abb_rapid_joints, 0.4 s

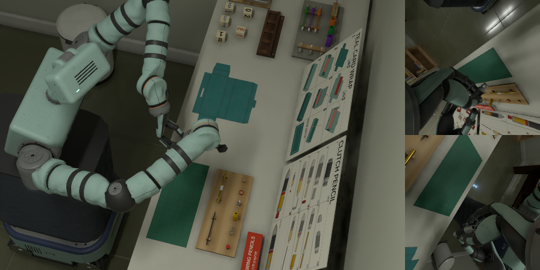R joints 120 43 -72 70 -100 140 -61, 532 -23 169, -21 70 -68, -57 -66 -50, 25, tips 13 20 105, 18 59 106, 4 58 105. L joints 151 59 -109 126 90 -40 -38, 521 -2 150, 89 -15 -42, 42 65 64, 10, tips 12 -28 105, 17 -51 105, 3 -50 106. Torso joints 92. Base. Camera 794 -969 1777, -11 52 -84, 97 24 2
T_ROB_R: MoveAbsJ [120.4,43.4,-71.5,70.0,-100.3,140.5,-61.1], vmax, fine, tool0;
T_ROB_R: g_MoveTo 25.3;
T_ROB_R: Set_thumb [12.8,20.4,104.9];
T_ROB_R: Set_index [18.0,58.5,105.6];
T_ROB_R: Set_middle [3.6,58.1,105.4];
T_ROB_L: MoveAbsJ [151.5,58.5,-109.4,125.8,90.2,-40.0,-37.9], vmax, fine, tool0;
T_ROB_L: g_MoveTo 10.0;
T_ROB_L: Set_thumb [12.5,-27.7,104.7];
T_ROB_L: Set_index [17.1,-50.6,104.9];
T_ROB_L: Set_middle [3.5,-49.9,105.7];
Set_torso [91.6];
Set_base [0.0,0.0,0.0];

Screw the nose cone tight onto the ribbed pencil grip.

T_ROB_R: MoveAbsJ [119.7,51.2,-66.6,90.7,-108.0,120.1,-75.1], vmax, fine, tool0;
T_ROB_R: g_MoveTo 25.8;
T_ROB_R: Set_thumb [13.0,20.1,105.0];
T_ROB_R: Set_index [18.0,58.4,105.6];
T_ROB_R: Set_middle [3.6,58.2,105.4];
T_ROB_L: MoveAbsJ [151.4,58.5,-109.4,125.7,90.2,-40.0,-37.9], vmax, fine, tool0;
T_ROB_L: g_MoveTo 0.0;
T_ROB_L: Set_thumb [13.9,-48.6,96.7];
T_ROB_L: Set_index [16.8,-38.2,100.1];
T_ROB_L: Set_middle [4.2,-42.4,102.2];
Set_base [-0.1,0.2,0.0];
